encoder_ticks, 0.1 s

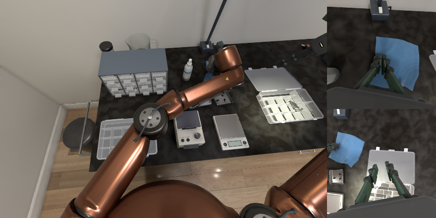R joints 93 89 -38 47 -91 101 -34, 745 -612 883, 32 10 -94, 32 -95 1, 28. L joints 124 -5 -71 39 64 -70 53, 835 -329 765, 54 -21 -82, -35 -94 0, 3. Torso joints 70. Camera 345 -7 1324, 43 -4 -90, -9 -100 0
3111,3060,1620,2584,1008,3193,1657,28,3461,1989,1242,2487,2781,1247,2654,3,70

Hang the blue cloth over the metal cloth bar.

3111,3061,1620,2585,1008,3193,1658,28,3477,2027,1264,2548,2785,1202,2671,0,70
